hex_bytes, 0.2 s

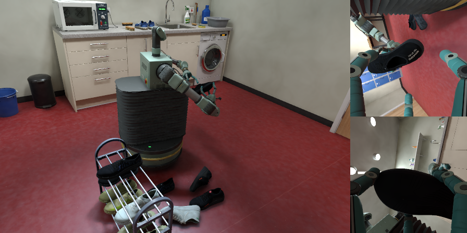R 325 706 1827, -22 -60 77, -65 68 34, 102, tips 0 -66 147, 49 31 147, -46 26 147. L 189 744 2012, 30 48 -83, -53 80 27, 126, tips 0 71 147, 61 -35 147, -61 -35 147. Base. Camera 1336, 3 48 87, 100 -6 0

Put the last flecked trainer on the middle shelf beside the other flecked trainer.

8008008008008008006208008008008008008008008008007EC80397081D80F7FD1C8800800800800800800800800800800800800
